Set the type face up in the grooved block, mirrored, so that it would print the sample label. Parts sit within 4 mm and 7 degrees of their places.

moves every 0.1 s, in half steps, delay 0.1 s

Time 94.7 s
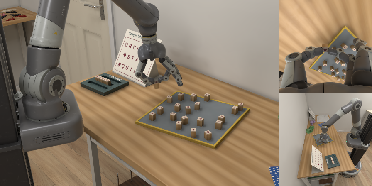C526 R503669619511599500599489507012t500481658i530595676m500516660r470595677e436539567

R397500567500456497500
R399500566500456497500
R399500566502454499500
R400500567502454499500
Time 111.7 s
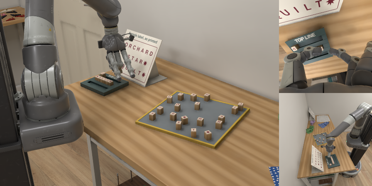C526 R466669647504600494548493413020t500477658i530625657m500521661r470625657e415545585

R547500434500414500500
R547500434498414501500
R546498435498416501500
R544500439500420503500
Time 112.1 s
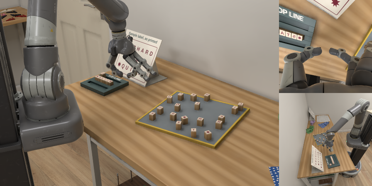C526 R478669631507600498595493470020t500477658i530625657m500521661r470625657e425538571

R542500441500422503500
R542500443500424500500
R542498446500428500500
R539500446498430501500
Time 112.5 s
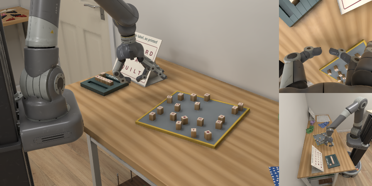C526 R486669620506600502597494522020t500477658i530625657m500521661r470625657e428537565

R537500447498430501500
R538500449498430501500
R540500448498430501500
R540500448497432500500
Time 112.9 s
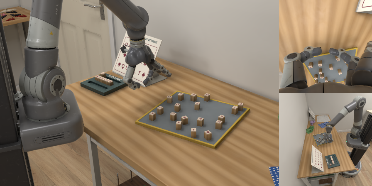C526 R496669606503600504566495575020t500477658i530625657m500521661r470625657e434536559

R540500448497430500500
R539500446498428501500
R539500446498428501500e516502495
R540500448499428498500
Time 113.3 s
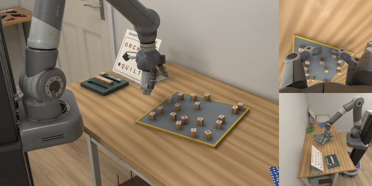C526 R504669594500600504517496598020t500477658i530625657m500521661r470625657e438536556

R540500448499428498500
R542502443497426500500
R542506443497424500500
R542508443499424498500
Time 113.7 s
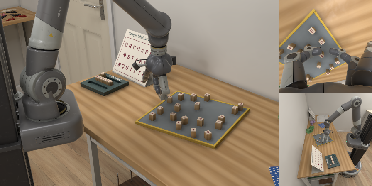C526 R513669582499600503461497592020t500477658i530625657m500521661r470625657e443537554

R543508445499426498500
R533508455499440498500
R523508468499456498500
R513508482499474498500
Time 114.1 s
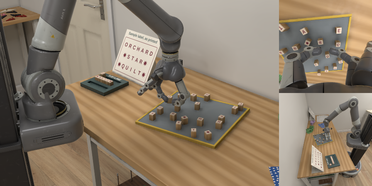C526 R521671571498600502421498562020t500477658i530625657m500521661r470625657e449539552

R505508491499490498500
R502506499
R500502500500500500500
hold
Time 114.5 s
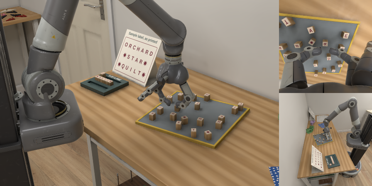C526 R522673569499600501416499555020t500477658i530625657m500521661r470625657e450539552

hold
R496518498499502498500
R495536497496502495500
R498536497
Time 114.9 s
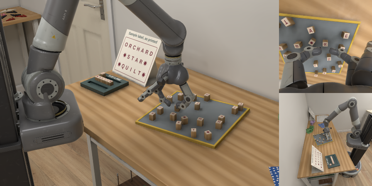C526 R522676569499600500417499555020t500477658i530625657m500521661r470625657e452540553

R499524498
R499514498
R500506500t500504500m500495499
R500502500t500505500m500494499
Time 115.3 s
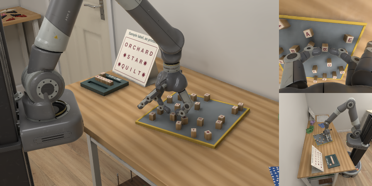C526 R522680569501600499417501555020t500477658i530625657m500521661r470625657e454541554

hold
Rt500504500m500495500
Rt500499500m500499500
Rt500500499i500498502m500497498r500498502
